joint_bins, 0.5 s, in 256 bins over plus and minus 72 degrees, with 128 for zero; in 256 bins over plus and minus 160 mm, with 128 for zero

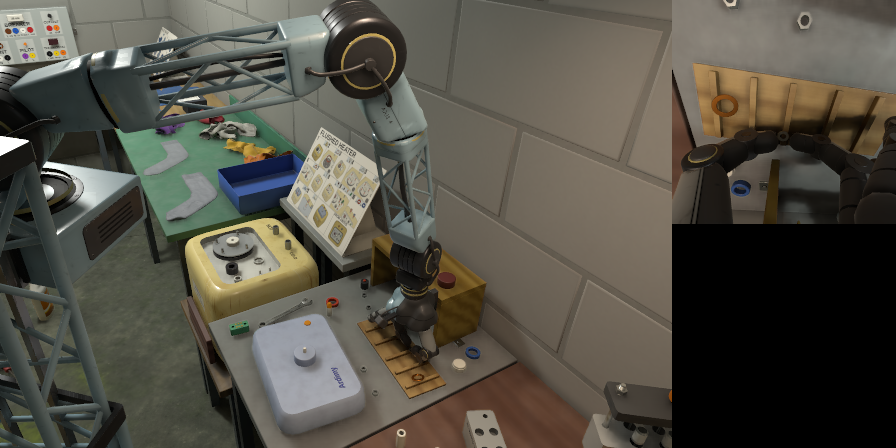R joints 65 73 8 90 -37 13 -70, 411 -630 20, 4 -5 -100, 73 68 0, 13, tips 0 -19 158, 30 125 156, 0 17 160, -30 125 157. Torso joints 818. Camera -456 -643 878, 83 19 -52, 23 -97 0

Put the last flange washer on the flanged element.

128 129 128 127 128 128 128 14 128 130 128 128 128 128 128 126 128 128 128 128 128
